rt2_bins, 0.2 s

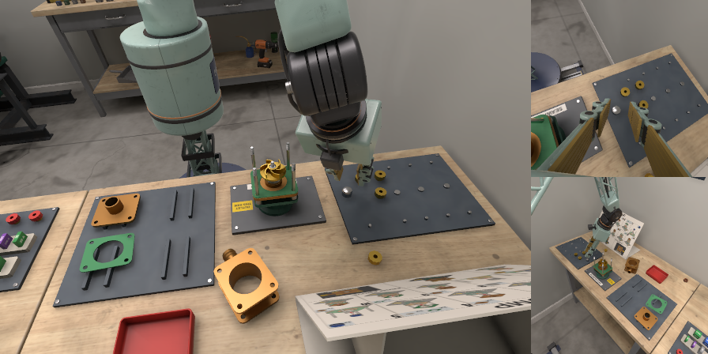R 450 -632 82, 32 33 -89, 83 -56 9, 42. Camera 234 -1087 563, 4 70 -71, 99 -12 -7

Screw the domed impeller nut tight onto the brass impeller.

0 130 130 129 111 138 136 194
